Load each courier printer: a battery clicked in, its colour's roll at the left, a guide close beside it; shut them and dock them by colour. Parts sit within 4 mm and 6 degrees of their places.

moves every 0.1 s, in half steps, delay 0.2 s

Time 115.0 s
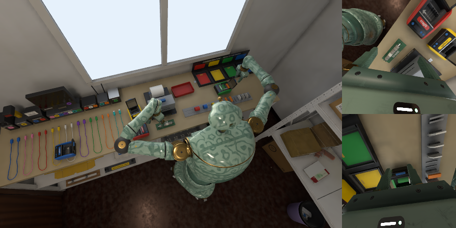C563 R651778479501600499531499405044e676721410 L479763371500600499427500568110e439715311

R428504476
R432518477
R437530479
R448540480
R459542484
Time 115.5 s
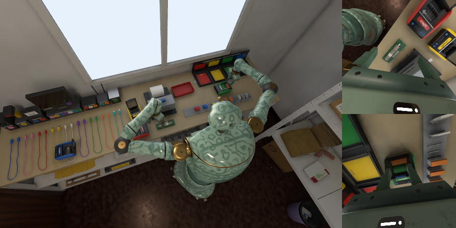C563 R634782473501600500531500405044e674720412 L479763371500600499427500568110e439715312

R474540489
R489534496
R497528497
R499532497
hold
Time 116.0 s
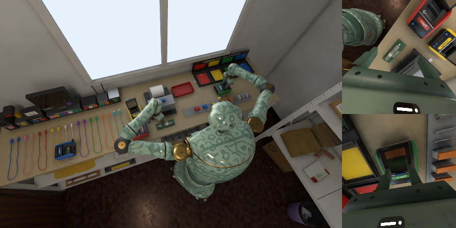C563 R626790471500600501531501405044e671723414 L479763371500600500427500568110e439715312

R499532497
hold
hold
R499518497 L515500518500500500460
R499502497 L533504532500500500460e507480542
R498474493497494501500 L557506551500500500473
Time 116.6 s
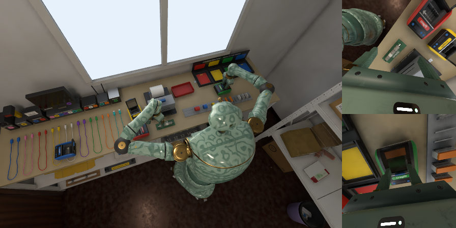C563 R626790471501600501531501405044e670723414 L480763370500600500427500568108e439715312

R498444487499488502500 L576506564
R499436472499474502500 L586510571
R499450453500458500500 L591512575
R496464437500444500500 L592512578
R495470427500434500500 L594512578
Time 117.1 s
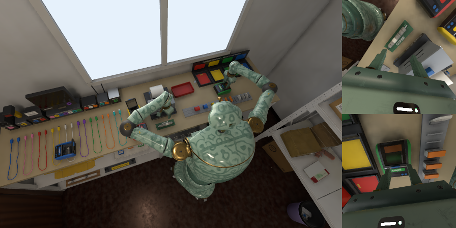C563 R625780466501600500544500410044e673720412 L498765387499600499427500568066e444710334

R495472420497430501500 L594512578
R496472418497430501500 L592514578
R495472420498430499500 L588524576
R495472420498428499500 L585536573
R493474420498428499500 L577554566
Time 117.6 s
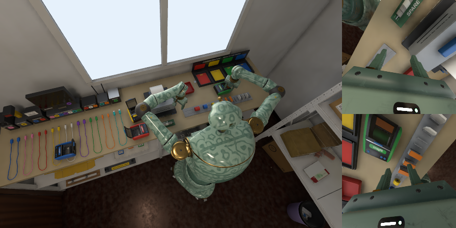C563 R624772446500600500588500452044e683719405 L522769408500600499427500568066e463709363

R495474420498430499500 L564564553
R495474422500430500500 L546558539
R495476427500434500500 L531542527
R496482444498450499500 L514520513
R498486461498466499500
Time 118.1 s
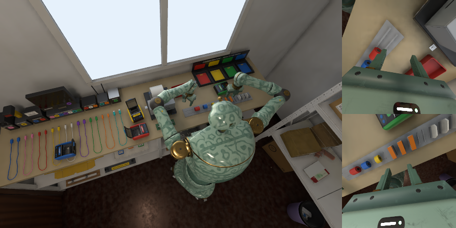C563 R622765426500600501599499515044e689719399 L540783422500600499427501568066e482718378

R498492480498482499500
L500500500
hold
hold
B500499499
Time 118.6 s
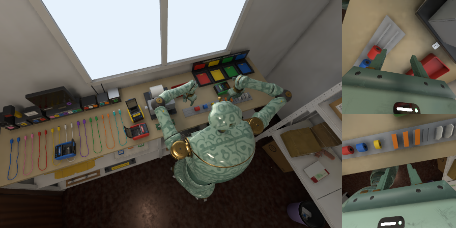C563 R622763419501600500593499536044e690718397 L541785423500600500427500568066e484720379

B501496490
B501489473
B502482456
B502476444
B503475440
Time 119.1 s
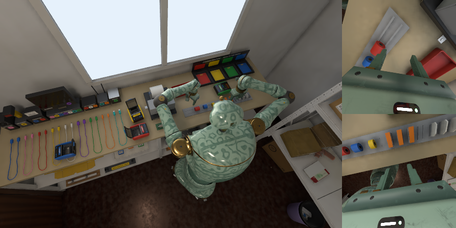C563 R630763418501600500595499531044e695718394 L549785427501600500430501572066e489720384

B502476444
B502481455
B501488471
R496498498 B501494486
B502494485
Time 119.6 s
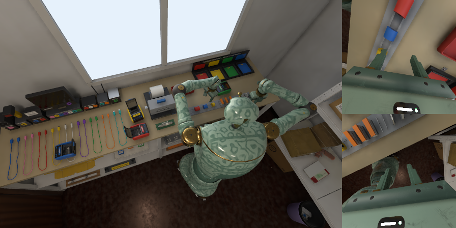C563 R663763411500600500599500512044e722718374 L585785435500600500446500584066e518720405

B505488470
B507481453
B509477442
B509476440
B508478445
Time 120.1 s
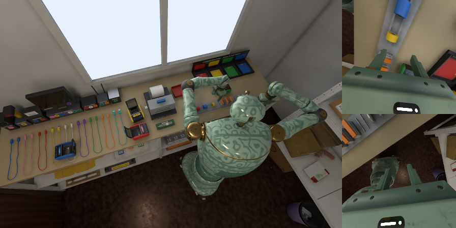C563 R680763405501600500600499500044e734718363 L606785438500600500456500590066e533720415

B506483459
B503491476
hold
hold
hold
